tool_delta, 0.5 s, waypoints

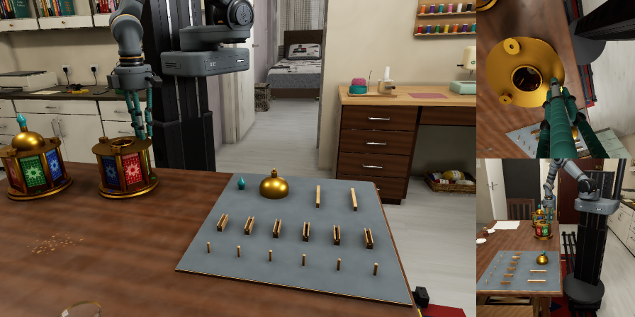R -297 275 915, 1 100 0, -16 0 99, 24. Base. Camera 430, -1 37 93, 100 4 0

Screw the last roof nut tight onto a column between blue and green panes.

R500501500500500627491 B500500500
